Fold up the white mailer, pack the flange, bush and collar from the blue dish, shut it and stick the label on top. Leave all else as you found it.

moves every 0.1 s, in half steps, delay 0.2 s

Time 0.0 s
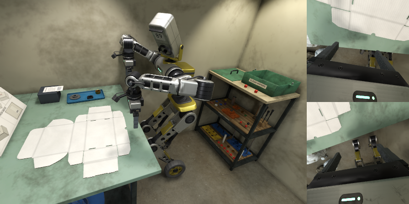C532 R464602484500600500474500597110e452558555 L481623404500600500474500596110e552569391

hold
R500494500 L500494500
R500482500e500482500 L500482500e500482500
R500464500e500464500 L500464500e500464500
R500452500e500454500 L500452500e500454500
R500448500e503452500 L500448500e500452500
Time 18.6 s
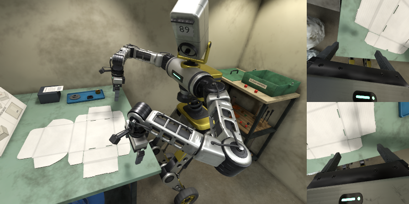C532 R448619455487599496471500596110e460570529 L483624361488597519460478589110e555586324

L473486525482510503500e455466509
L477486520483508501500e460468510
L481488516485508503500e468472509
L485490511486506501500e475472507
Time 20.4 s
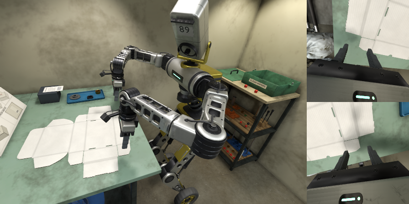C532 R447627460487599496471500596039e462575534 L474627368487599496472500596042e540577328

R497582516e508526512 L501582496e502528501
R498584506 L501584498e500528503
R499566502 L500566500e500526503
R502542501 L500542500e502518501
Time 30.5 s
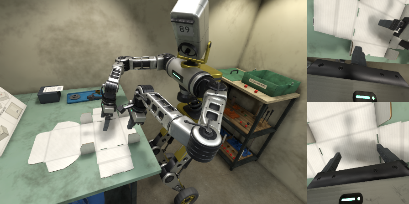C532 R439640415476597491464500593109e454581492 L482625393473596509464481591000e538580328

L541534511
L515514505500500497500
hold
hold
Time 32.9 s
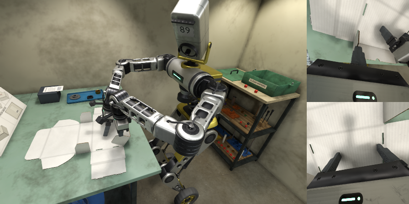C532 R439649415474596490465500594108e455585491 L468632385495599514464485592000e528582334

L458444490499498507500
L422456477498498514500e474474517
L397474466497496519500e470478522
L390478465496496523500
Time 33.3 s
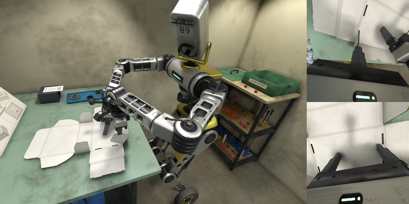C532 R438647414474596487466503594108e455585492 L464627383496599512464488592000e524579337

L387480463493496526500
L384478463493496526500
L402498463494496519500
L405502463494496519500
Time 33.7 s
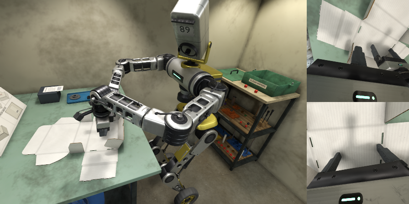C532 R439649414474596489466501594108e455585491 L443624376484598508464486592000e516577343

L408512463493496518500
L417524468493498515500
L450548481
L487570494498500506500e497530503
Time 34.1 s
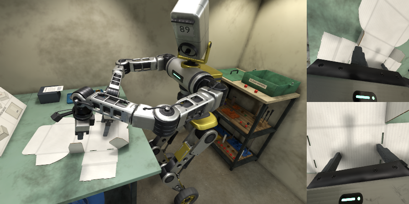C532 R439649415474596490465500594108e455585491 L424625368473596504464486592000e508578353

L506584500e509536489
L509580502e511534491
L506552502
hold
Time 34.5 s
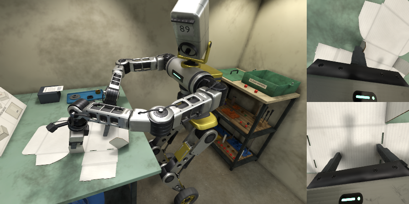C532 R439649415474596490465500594108e455585491 L421639367469595503464486592000e509585353

L506496502
L513488506
L520476507
L528466511499498502500
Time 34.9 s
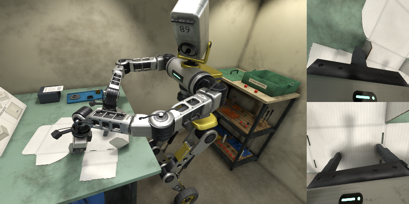C532 R439649415474596490465500594108e455585491 L423643368469595503464486592000e511586351

L538462514
L550464519499500502500
L560474523500500503500
L566488525500500503500
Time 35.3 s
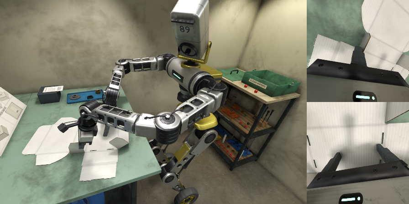C532 R439649415474596490465500594108e455585491 L430635370468595502464486592000e516583344

L569506528499500502500e539498467
L563518525499500502500e538502472
L539516516e522502484
hold
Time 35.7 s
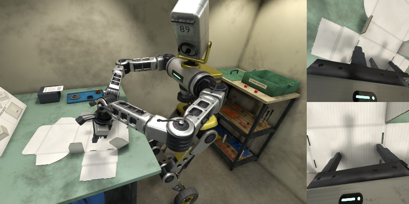C532 R439649415474596490465500594108e455585491 L444633376465594500464486592000e525582336

hold
hold
hold
hold
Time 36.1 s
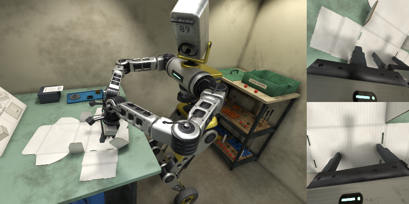C532 R439649415474596490465500594108e455585491 L448635377465594501464486592000e526582336

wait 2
L496504499
hold
L498502499
hold
R505522504 L494480498
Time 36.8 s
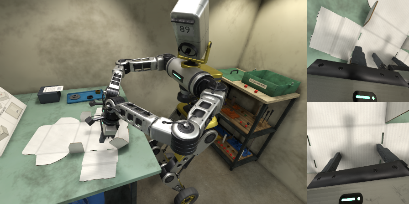C532 R439649415474596490465500594108e455585491 L447635377465594501464486592000e526583336

R502518501 L486444498
R503516503501494496500 L463434491
R508514507500486497500 L433460476501500496500
R512516510501480498500 L413488467502500494500
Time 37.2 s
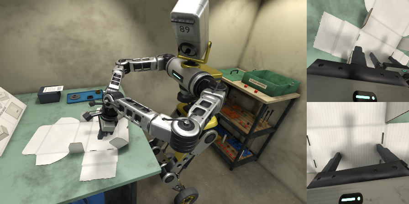C532 R439649415475596490464500593108e455585491 L444626376465594501464486592000e524579337

R514516515501476498500 L407498464501500496500
R517516517501474498500 L415512466500500497500
R518516516501476496500 L429534472500500497500
R515516513503482497500 L450538481
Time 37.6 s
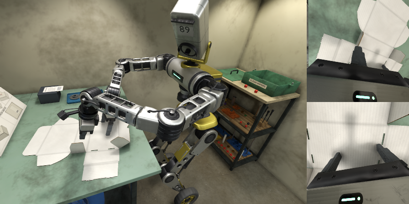C532 R441649416476596486450500587108e454585495 L426624369469595502463486592000e512578348

L477522490500500500500
hold
hold
hold
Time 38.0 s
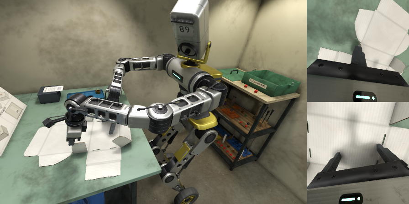C532 R442649417477596484444500583108e454585497 L419629367470595503463486592000e507580355

hold
hold
L500502500
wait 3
R503510503501500498500 L478508507498510506500
R502506501500500500500 L455518512497520513500
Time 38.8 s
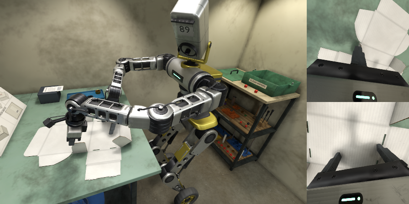C532 R442649417477596484444500583108e454585497 L420629367469595502463486592000e507580354

R500504500 L453532515495522515500
L462546510495516512500
L479558506499510507500
L497562503500502503500e498524506
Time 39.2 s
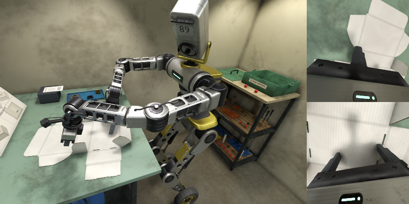C532 R442649417477596484444500583108e454585497 L411636369462592504478486596000e504584361

L518542497500496497500
L535516493501490493500
L543504490504486490500
L546506490505484488500
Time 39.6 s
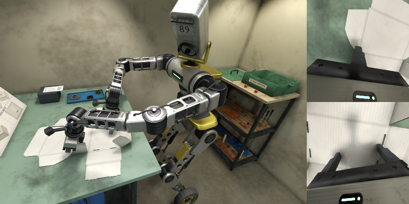C532 R442649417477596484444500583108e454585497 L413644369462593504476486596000e506587359

L539506492504484490500
L532506493502488491500
L518504497
R498504499500502500500 L507504501500498497500
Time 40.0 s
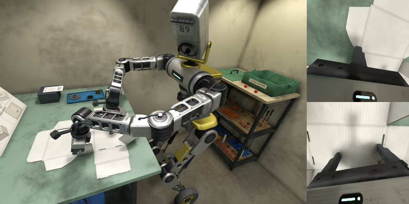C532 R442649417477596484444500583108e454585497 L421644367468595502464486592000e510587352

R495494490500512500500 L497504500
R491486479501522498500 L491502498501500498500
R489488470501528498500
R489502470501530498500
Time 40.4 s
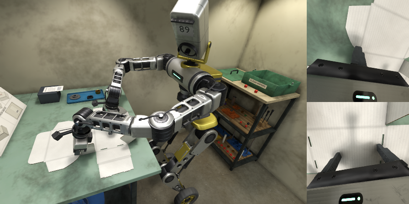C532 R441648415476596487451500587109e454585494 L422645367470595502463486592000e509587353

R493524481503520500500e506504463
R497540492506508502500
R499532502
R497534503
